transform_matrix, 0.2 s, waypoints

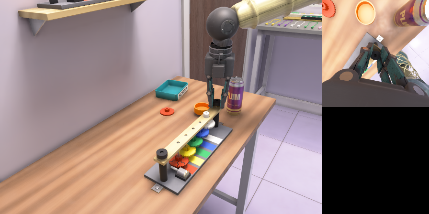R 681 -126 112, 0 0 -100, -86 -51 0, 22. Camera 294 456 488, 65 -57 -50, -69 -72 -6
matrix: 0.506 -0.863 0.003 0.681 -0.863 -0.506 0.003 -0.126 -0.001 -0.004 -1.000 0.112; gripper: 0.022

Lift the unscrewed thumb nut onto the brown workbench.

matrix: 0.838 -0.546 0.001 0.681 -0.546 -0.838 0.004 -0.126 -0.001 -0.004 -1.000 0.112; gripper: 0.000
